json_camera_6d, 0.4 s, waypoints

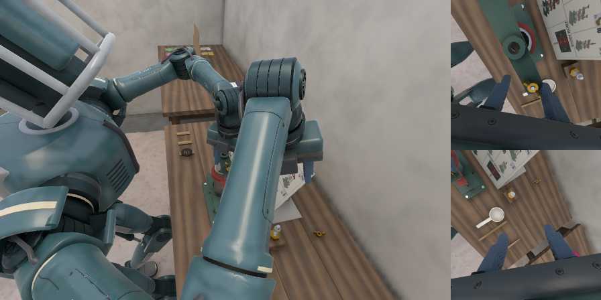R 119 54 417, 28 64 71, 96 -14 -25, 60. L 3 40 650, -6 74 67, 91 31 -26, 50. Base. Camera 749, 5 -74 -67
{"right": {"position": [0.119, 0.054, 0.417], "rotation": [0.058, -0.753, 0.655, 0.957, -0.145, -0.251], "gripper": 0.060}, "left": {"position": [0.003, 0.040, 0.650], "rotation": [0.402, -0.596, 0.695, 0.914, 0.311, -0.262], "gripper": 0.050}, "base": [0.000, 0.000, 0.000]}

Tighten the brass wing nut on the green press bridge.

{"right": {"position": [0.120, 0.054, 0.416], "rotation": [0.054, -0.758, 0.650, 0.959, -0.143, -0.246], "gripper": 0.060}, "left": {"position": [0.008, 0.048, 0.642], "rotation": [0.291, -0.629, 0.721, 0.955, 0.237, -0.178], "gripper": 0.050}, "base": [0.000, 0.000, 0.000]}
